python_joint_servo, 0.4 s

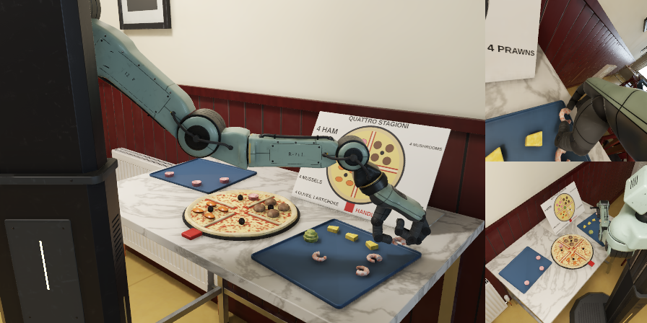R joints 96 41 49 -2 -53 4, 11 -756 894, 0 0 -100, -16 -99 0, 15, tips 22 32 128, 23 80 130, 8 54 76, -13 51 68. Torso joints 730. Base. Camera -917 -423 1390, 96 4 -29, 3 -100 -1
arm.servo_j([1.678, 0.712, 0.856, -0.042, -0.925, 0.067])
arm.gripper.move(0.015)
arm.move_thumb(0.022, 0.032, 0.128)
arm.move_index(0.023, 0.080, 0.130)
arm.move_middle(0.008, 0.054, 0.076)
arm.move_ring(-0.013, 0.051, 0.068)
torso.move(0.730)
base.move(0.000, 0.000, 0.000)

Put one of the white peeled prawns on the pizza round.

arm.servo_j([1.675, 0.588, 1.107, -0.006, -1.049, 0.005])
arm.gripper.move(0.000)
arm.move_thumb(0.023, 0.038, 0.126)
arm.move_index(0.024, 0.074, 0.128)
